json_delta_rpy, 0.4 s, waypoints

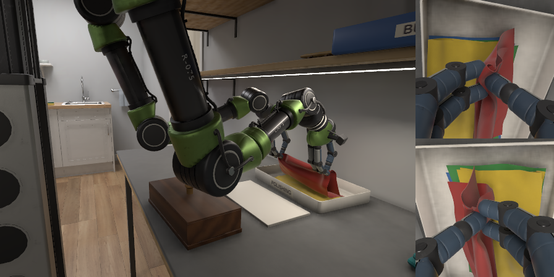R 652 -84 906, 26 0 -97, -97 1 -26, 0, tips 0 -7 146, 12 3 146, -12 4 148. L 654 114 906, 25 0 -97, 97 0 25, 0, tips 0 9 145, 12 -8 147, -12 -3 146. Base. Camera 6 -589 1147, 44 88 -20, 90 -45 1

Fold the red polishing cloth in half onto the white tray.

{"right": {"position": {"x": -2.1, "y": -0.6, "z": 19.6}, "rotation": {"roll": 0.3, "pitch": -4.5, "yaw": 0.0}, "thumb": {"thumb_x": 0.0, "thumb_y": 25.7, "thumb_z": -15.2}, "index": {"index_x": 0.0, "index_y": -17.9, "index_z": -10.0}, "middle": {"middle_x": 0.0, "middle_y": -22.2, "middle_z": -11.7}}, "left": {"position": {"x": -2.3, "y": -0.5, "z": 18.5}, "rotation": {"roll": 0.2, "pitch": -4.4, "yaw": 0.0}, "thumb": {"thumb_x": 0.0, "thumb_y": -23.6, "thumb_z": -12.8}, "index": {"index_x": 0.0, "index_y": 21.6, "index_z": -10.6}, "middle": {"middle_x": 0.0, "middle_y": 16.0, "middle_z": -8.8}}, "base": {"forward": 0.1, "left": 0.0, "turn_left": 0.0}}
